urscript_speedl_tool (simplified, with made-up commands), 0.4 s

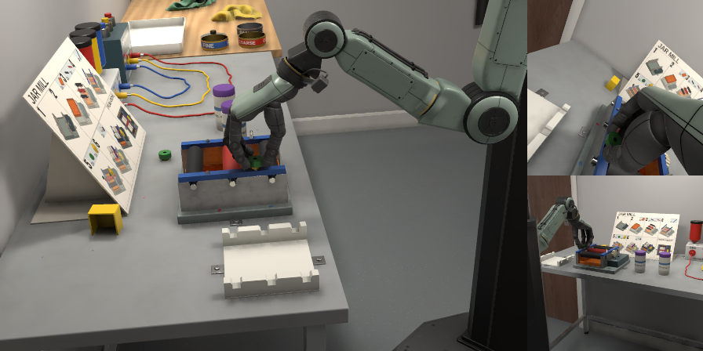R -43 527 1120, -4 100 1, -100 -4 1, 20, tips 19 37 148, 28 76 150, 5 76 150, -16 70 146. Base. Camera 646, -2 45 89, 100 5 0

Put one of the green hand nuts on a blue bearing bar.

speedl(in_tool([0.000, 0.000, -0.003, 0.00, 0.00, 0.00]), a=5)
rq_move(209)
set_thumb([-0.010, -0.060, 0.018])
set_index([0.005, 0.043, 0.015])
set_middle([-0.002, 0.025, 0.009])
set_ring([0.000, 0.000, 0.000])
set_base([0.000, 0.000, 0.000])
